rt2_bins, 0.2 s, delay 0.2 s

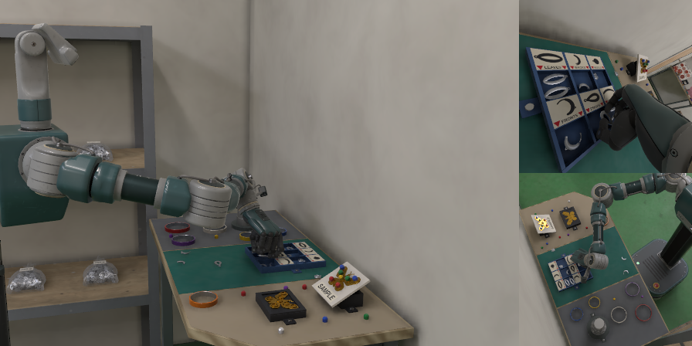R 600 -171 14, -11 -5 -99, 42 -91 0, 5, tips 18 32 107, 18 59 108, 7 45 64, -10 41 58, -22 41 52. Base. Camera -127 -1411 573, 48 85 -22, 87 -49 1

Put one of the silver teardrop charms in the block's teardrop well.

0 129 126 133 127 125 125 229 128 126 128 128 130 128 128 128 128 128 128 128 128 128 128 128 128 128
